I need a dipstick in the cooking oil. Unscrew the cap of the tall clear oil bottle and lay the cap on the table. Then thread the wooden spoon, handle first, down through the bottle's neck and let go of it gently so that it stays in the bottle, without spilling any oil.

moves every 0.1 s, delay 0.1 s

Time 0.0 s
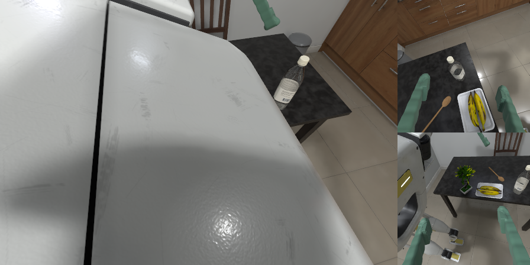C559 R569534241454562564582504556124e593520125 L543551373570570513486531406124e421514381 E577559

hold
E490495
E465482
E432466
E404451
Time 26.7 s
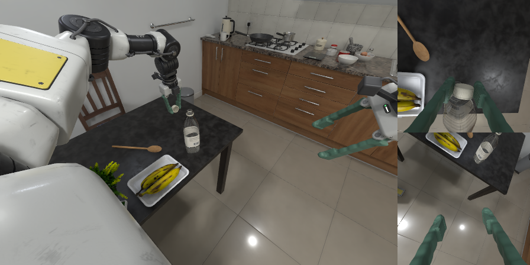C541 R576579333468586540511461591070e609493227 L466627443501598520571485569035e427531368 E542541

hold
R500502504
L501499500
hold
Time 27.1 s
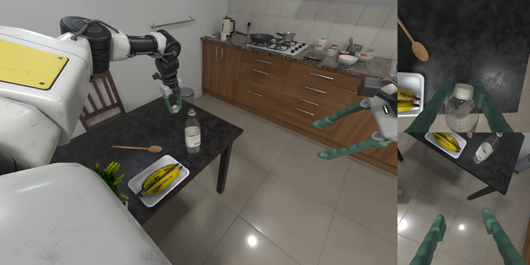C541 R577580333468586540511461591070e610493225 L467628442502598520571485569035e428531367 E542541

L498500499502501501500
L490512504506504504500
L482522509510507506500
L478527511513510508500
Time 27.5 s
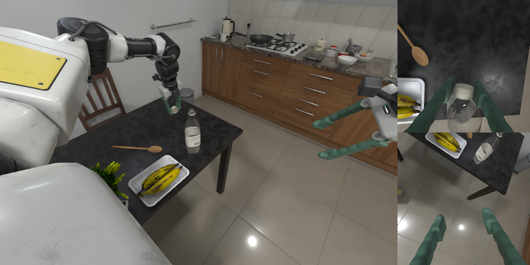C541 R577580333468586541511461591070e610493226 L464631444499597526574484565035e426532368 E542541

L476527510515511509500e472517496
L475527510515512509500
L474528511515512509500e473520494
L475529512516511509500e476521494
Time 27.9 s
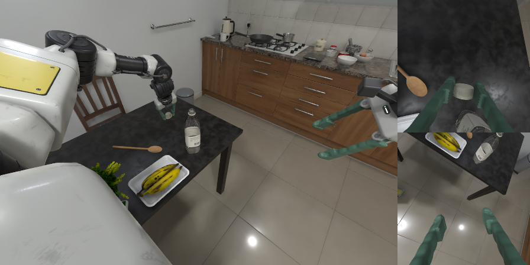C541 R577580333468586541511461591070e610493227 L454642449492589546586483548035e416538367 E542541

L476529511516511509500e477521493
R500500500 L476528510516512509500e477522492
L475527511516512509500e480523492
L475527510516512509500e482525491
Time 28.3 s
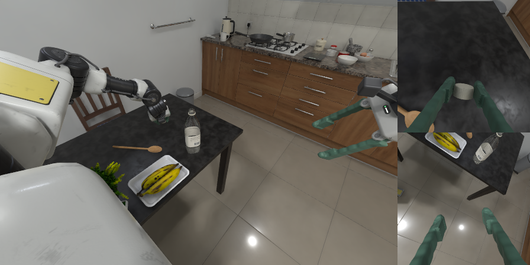C541 R577580333468586541511461591070e610493226 L443654453490575566595487530035e407547364 E542541

L476526511515512508500e485528491
L477526510515511508500e491528492
L480525508513510507500e497528493
L486520506510508506500e502524495
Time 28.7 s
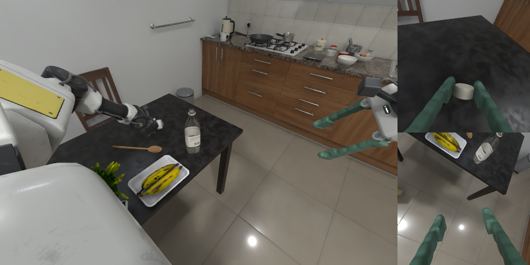C541 R577580333468586541511461591070e610493226 L433666457492558581599495513035e402558360 E542541

L491516504507506504500e504521496
L495516502505504502500e505520497
L497516502503502501500e507518498
L498517501
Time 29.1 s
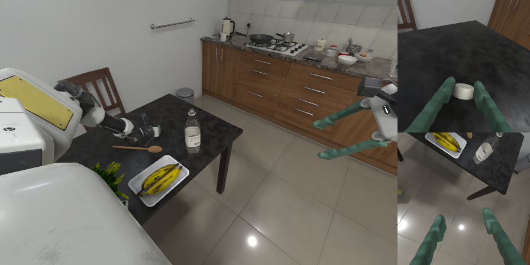C541 R577580333468586541511461591070e610493226 L429673459496550586600500505035e403568359 E542541

L500517500
L500517500
L500514500
L499508500
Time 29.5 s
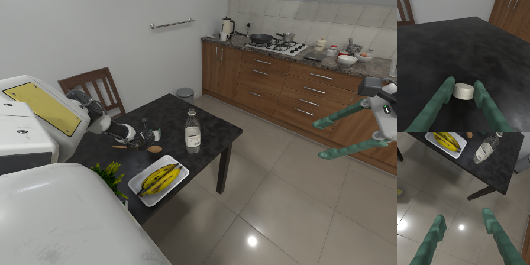C541 R577579333468586541511461591070e610493226 L429680459496550587600500505035e407574358 E542541

hold
hold
L500502499
L500504500500500500522
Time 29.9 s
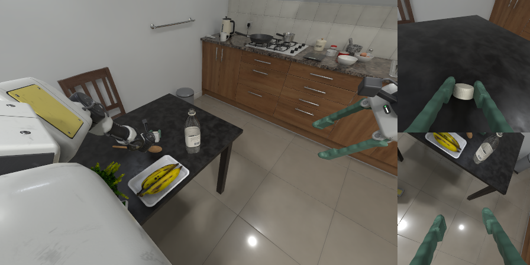C541 R577579333468586541511461591070e610493226 L429682459496550587600500505035e409576358 E542541

hold
L500501500
hold
hold
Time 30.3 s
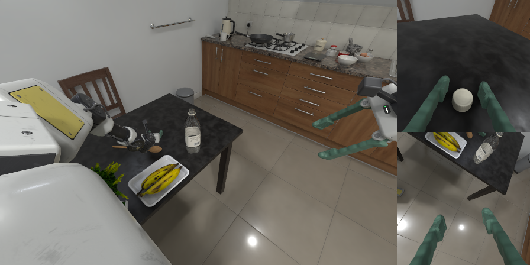C541 R577580333468586541511461591070e610493226 L429683459496550587600500505057e409577357 E542541

hold
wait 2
L500489494
L501478487500501501500
L501475483497502506500
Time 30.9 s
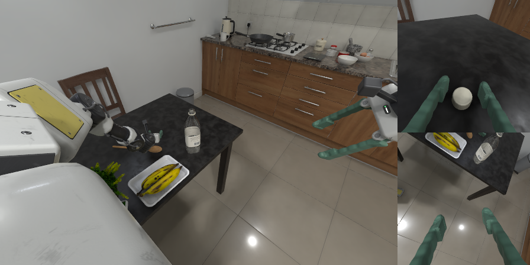C541 R577580333468586540511461591070e610493226 L429681458496550587600500505057e408575358 E542541

L502480482493505511505
L504486483488509517500
L504493483484512523508
L505496484481514525500e503478506
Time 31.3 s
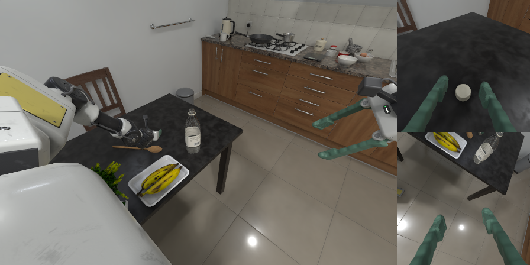C541 R577579333468586541511461591070e610493226 L430672451494557582599516497062e399563358 E542541

L504498484480516525503
L505498484479517523500
L504499483478518522504
L504498484478519521500
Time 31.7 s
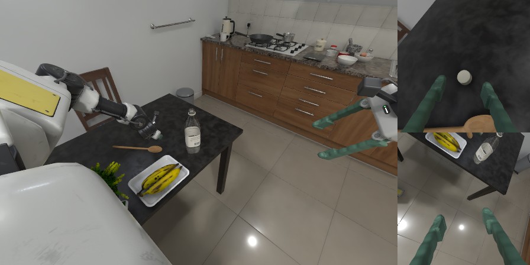C541 R577580333468586540511461591070e610493226 L432671444488574566583544466068e401556360 E542541

L504498483478521520504
L504498483477522518500e521495508
L504497483477522516500
L505497483476523514500
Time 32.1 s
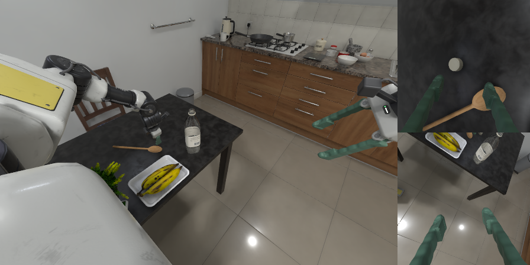C541 R577580333468586540511461591070e610493226 L433670437482587545553548430076e408552363 E542541

L505497484476524512500e528500507
L505497484476524510500e529503506
L504498483476524508503
L505497485479522506500
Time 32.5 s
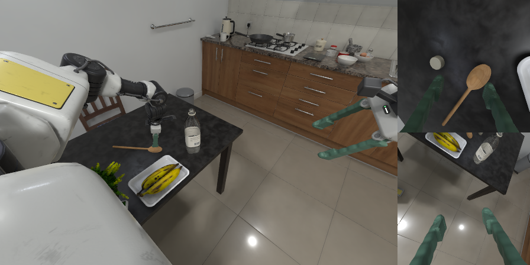C541 R577580333468586541511461591070e610493226 L435669430477595521516525405076e418552366 E542541

L504497488483518504500
L502499493489510502500
hold
hold
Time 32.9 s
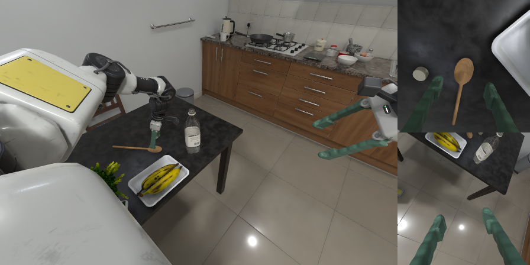C541 R577579333468586541511461591070e610493226 L437668425474597503490501401079e430553368 E542541

hold
hold
hold
L499510500500500500496
L497520501500500500493
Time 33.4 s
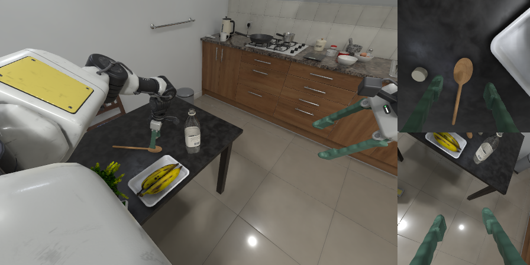C541 R577579333468586541511461591070e610493226 L437668425474597503490500401079e431553368 E542541

L496525501
L497524502
L497521501
L497518500
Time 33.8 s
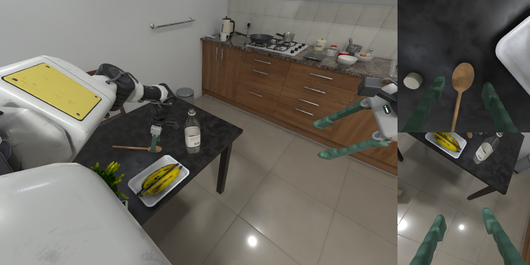C541 R577580333468586541511461591070e610493226 L435678425474597502490500401072e435560367 E542541

L497516501
L498515501
L499509500
hold
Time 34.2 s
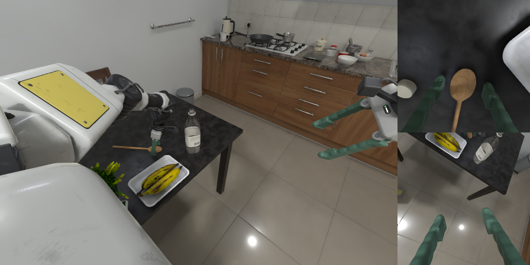C541 R577579333468586541511461591070e610493226 L434685425474597502490500401072e439567365 E542541

L500501500
hold
hold
L500503500
L500504500500500500490
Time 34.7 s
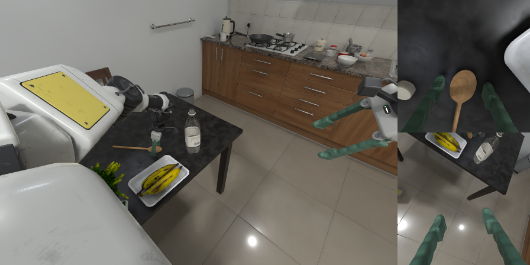C541 R577579333468586541511461591070e610493226 L434685425474597503490500401072e438567365 E542541

L500505500500500500490
L500505500500500500490
hold
L500505500500500500490
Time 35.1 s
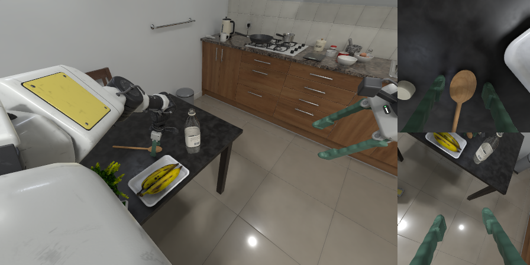C541 R577579333468586541511461591070e610493227 L434685426474597503490500401069e439568366 E542541

L500505501500500500490
L500505501500500500490
L500505501500500501478
hold
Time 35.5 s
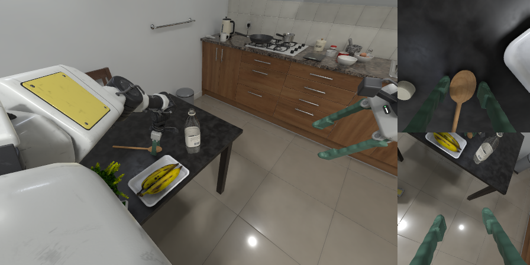C541 R577580333468586541511461591070e610493227 L434685426474597503490500401053e438567366 E542541

L499505500
hold
hold
L500501501
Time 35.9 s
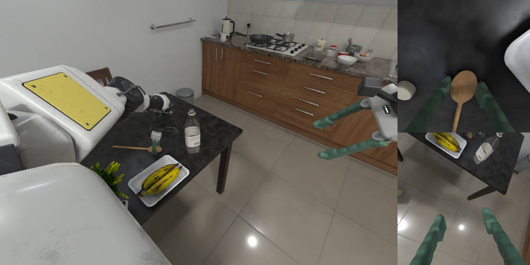C541 R577579333468586541511461591070e610493227 L434685426474596503490500401047e439568366 E542541

hold
hold
hold
hold
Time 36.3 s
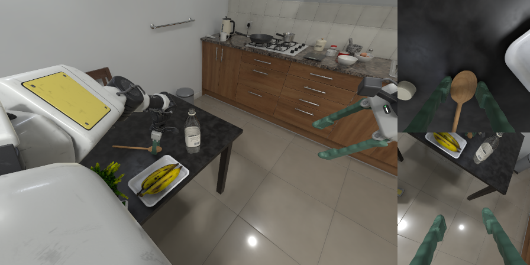C541 R577579333468586541511461591070e610493226 L434685426474596503490500401047e439567365 E542541

L500489500
L500475500500500499500
L502466501501498497500
L505463499502497495500
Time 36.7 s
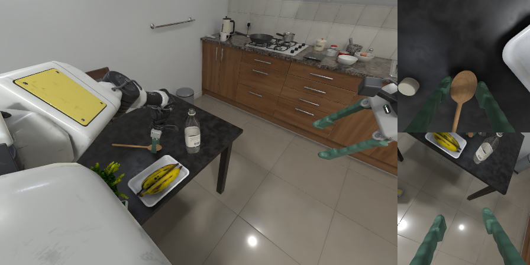C541 R577579333468586540511461591070e610493226 L434680426474597503490501401047e435562366 E542541

L511459500503495491500
L515455501505493487500
L518452501506492484500
L519450501506491483500
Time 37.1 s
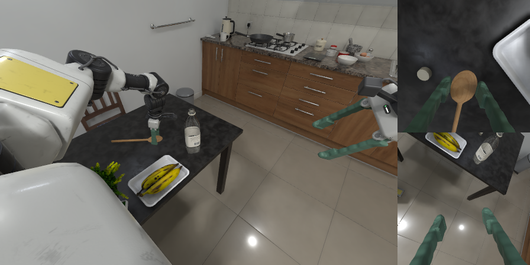C541 R577579333468586541511461591070e610493226 L439663426486599508497507400047e418548366 E542541

L520449501506491483500
L521449501507491483500
L520449502507491483500
L520449502506491483500
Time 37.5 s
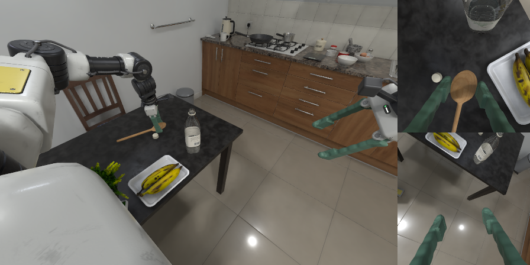C541 R577579333468586541511461591070e610493226 L447641426509598518513517402047e397541360 E542541

L520449502506492483500
L520449502507492482500
L519449502507491482500
L519448502507491483500
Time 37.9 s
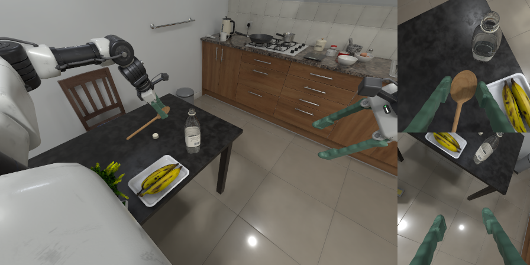C541 R577579333468586540511461591070e610493226 L456619427530590530531521407047e382539351 E542541

L520448502507492483500
L520448502508492483500
L520448502508491483500
L519448502507491483500
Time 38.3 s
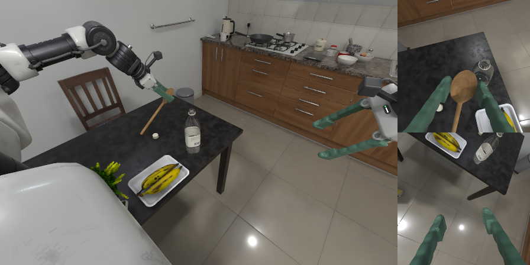C541 R577579333468586541511461591070e610493226 L464596428546576545548521415047e373540344 E542541

L519448503507492482500
L519447503508492482500
L518447502508491483500
L518447501508491483500
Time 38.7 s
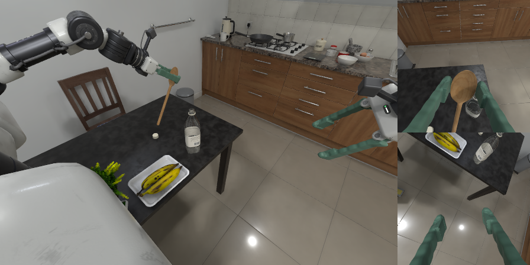C541 R577579333468586541511461591070e610493226 L472574429557557559563515424047e369541340 E542541

L519447502507491483500
L518450502507492483500
L519462502506493486500
L519479501505495490500
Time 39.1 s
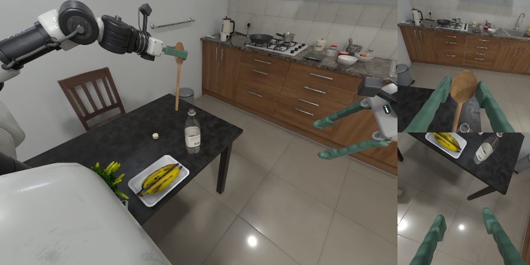C541 R577579333468586541511461591070e610493226 L480551430560536572575505434047e369540340 E542541

L518497501503497495500
L515509501
L509509500
L503504500
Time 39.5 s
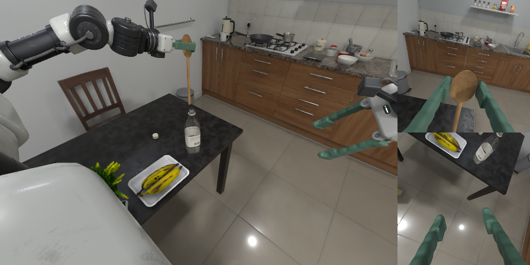C541 R577580333468586541511461591070e610493226 L488548430559527576579500439047e372540343 E542541

hold
hold
L501506499
L503513499
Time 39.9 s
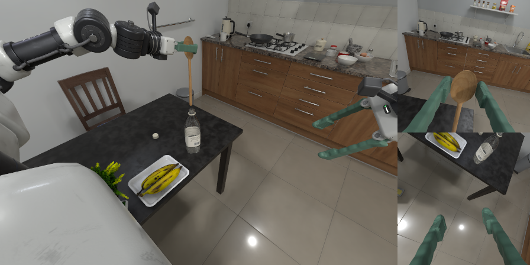C541 R577579333468586541511461591070e610493226 L488549430559527576579501438047e372540343 E542541

L502517499501500499500
L501517500
L500519499500500500500
L500521499
